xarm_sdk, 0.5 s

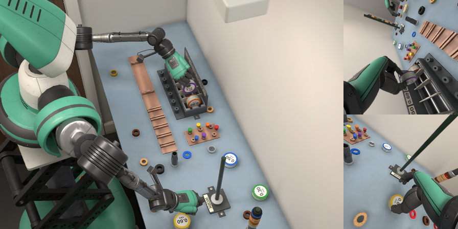R 310 -456 74, 2 8 -100, 99 -16 0, 74, tips 15 2 124, 24 91 126, 7 91 125, -10 41 66, -21 39 60. L 560 -14 136, 51 -11 -85, 17 98 -3, 10, tips 16 -28 124, 15 -62 126, 7 -45 63, -10 -43 56, -22 -42 51. Base. Camera -47 -1054 1540, 27 53 -80, 89 -46 0
right.set_servo_cartesian([309.7, -455.5, 73.9, 179.9, -4.9, 80.7])
right.set_gripper_position(658)
right.move_thumb(14.8, 1.7, 124.3)
right.move_index(24.0, 90.7, 125.5)
right.move_middle(6.5, 91.4, 125.5)
right.move_ring(-9.6, 40.6, 66.0)
right.move_little(-21.4, 38.8, 59.6)
left.set_servo_cartesian([560.2, -13.6, 136.1, -178.3, 31.5, 171.0])
left.set_gripper_position(91)
left.move_thumb(15.8, -28.0, 124.1)
left.move_index(15.3, -61.9, 125.5)
left.move_middle(6.8, -44.7, 62.8)
left.move_ring(-9.9, -43.4, 55.6)
left.move_little(-21.9, -42.0, 50.9)
base.move(0.0, 0.0, 0.0)

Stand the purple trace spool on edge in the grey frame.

right.set_servo_cartesian([289.2, -479.4, 52.2, 179.8, 0.1, 80.1])
right.set_gripper_position(659)
right.move_thumb(14.8, 2.0, 124.3)
right.move_index(24.0, 90.4, 125.5)
right.move_middle(6.5, 91.6, 125.5)
right.move_ring(-9.6, 40.7, 65.6)
right.move_little(-21.2, 38.8, 59.6)
left.set_servo_cartesian([563.9, -11.2, 114.2, -180.1, 31.4, 170.1])
left.set_gripper_position(0)
left.move_thumb(17.0, -40.1, 121.0)
left.move_index(17.7, -49.8, 122.1)
left.move_middle(6.8, -44.8, 62.8)
left.move_ring(-10.0, -42.8, 55.8)
left.move_little(-21.5, -42.0, 50.9)
base.move(0.0, -0.1, 0.0)
